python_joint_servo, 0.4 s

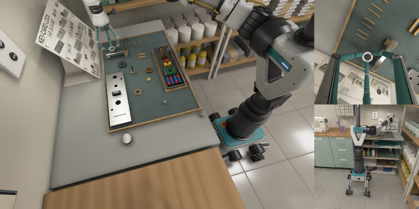R joints 125 44 -123 37 -68 93 79, 722 -492 906, 0 0 -100, 0 100 0, 31, tips 0 -19 199, 21 12 199, -19 12 199. Torso joints 188. Base. Camera 609 313 1466, -7 -53 -84, -97 24 -7
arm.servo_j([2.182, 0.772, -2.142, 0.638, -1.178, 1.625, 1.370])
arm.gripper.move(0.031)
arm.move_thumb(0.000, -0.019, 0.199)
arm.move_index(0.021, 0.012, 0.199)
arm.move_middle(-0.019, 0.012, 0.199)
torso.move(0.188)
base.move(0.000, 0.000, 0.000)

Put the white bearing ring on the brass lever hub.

arm.servo_j([2.331, 0.898, -2.146, 0.952, -1.230, 1.651, 1.545])
arm.gripper.move(0.016)
arm.move_thumb(0.000, -0.012, 0.197)
arm.move_index(0.010, 0.006, 0.196)
arm.move_middle(-0.009, 0.007, 0.196)
